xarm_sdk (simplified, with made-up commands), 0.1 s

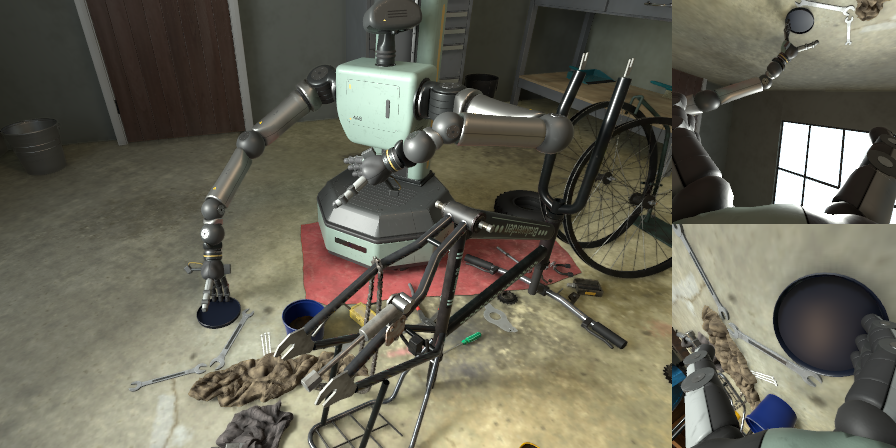R 726 -240 59, 44 30 -84, -69 -48 -54, 126, tips 0 -90 136, 23 88 138, 0 87 138, -23 87 138. L 514 127 501, 29 -79 -54, 93 37 -5, 126, tips 0 102 125, 23 -101 129, 0 -101 129, -23 -102 129. Camera 1340 685 1002, -70 -49 -53, -56 83 -2
right.set_servo_cartesian([726.1, -240.5, 59.5, -147.5, -0.1, -55.6])
right.set_gripper_position(850)
right.move_thumb(0.0, -89.6, 136.3)
right.move_index(23.0, 87.6, 137.8)
right.move_middle(0.0, 87.4, 138.1)
right.move_ring(-23.0, 87.1, 138.3)
left.set_servo_cartesian([513.9, 127.0, 500.8, -174.9, 57.3, 115.9])
left.set_gripper_position(850)
left.move_thumb(0.0, 102.0, 125.0)
left.move_index(23.0, -101.4, 129.2)
left.move_middle(0.0, -101.1, 129.4)
left.move_ring(-23.0, -102.5, 129.0)

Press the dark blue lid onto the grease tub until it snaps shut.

right.set_servo_cartesian([713.1, -253.0, 57.5, -148.5, -0.1, -55.6])
right.move_thumb(0.0, -89.6, 135.6)
right.move_index(23.0, 87.6, 138.2)
right.move_middle(0.0, 87.7, 137.9)
right.move_ring(-23.0, 89.1, 137.3)
left.set_servo_cartesian([514.1, 127.1, 500.7, -174.9, 57.3, 115.9])
left.move_thumb(0.0, 102.3, 124.8)
left.move_index(23.0, -102.4, 128.2)
left.move_middle(0.0, -102.1, 128.4)
left.move_ring(-23.0, -101.8, 129.8)
